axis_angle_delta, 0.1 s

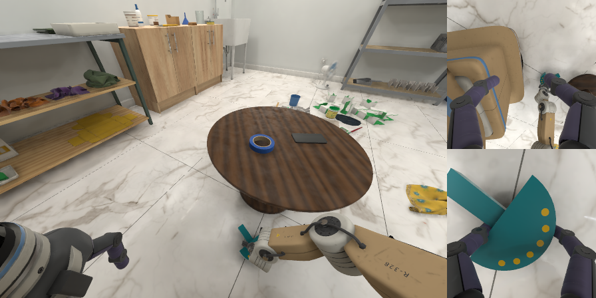R 432 -194 53, 34 -17 -93, -46 -89 0, 82, tips 0 -50 146, 0 49 146. L 270 147 577, 0 0 -100, 100 -9 0, 65, tips 0 41 146, 0 -41 146. Base. Head -7 41. Camera 232 -10 868, 75 -9 -66, -12 -99 0

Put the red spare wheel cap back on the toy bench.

right position: -0.1 0.1 0.5; rotation: -0.78 0.61 -0.13 0.1; gripper: 6.7; thumb: 0.0 2.8 -0.4; index: 0.0 -4.5 -1.1
left position: 0.0 0.0 0.0; rotation: -0.03 1.00 -0.02 0.1; gripper: 6.6; thumb: 0.0 0.0 0.0; index: 0.0 0.0 0.0
base: 0.0 0.0 0.0
head: -0.1 0.0
